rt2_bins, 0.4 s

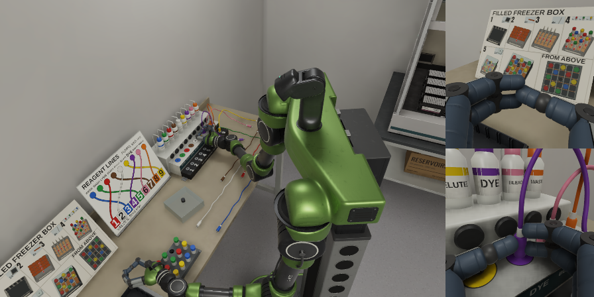R 433 -825 896, 48 -88 -4, -87 -48 12, 4, tips 0 -10 125, 12 11 130, -12 11 131. L 689 91 953, 100 -9 -2, -9 -99 -7, 0, tips 0 5 128, 12 -4 131, -12 -4 131. Base. Camera 234 731 2121, 4 -75 -67, -100 1 -7

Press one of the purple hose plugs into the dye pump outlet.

0 128 128 128 127 128 128 255 128 132 124 128 125 126 128 125 126 128 128 128 128 128 128 255 128 128 128 128 128 128 128 128 128 128 128 128
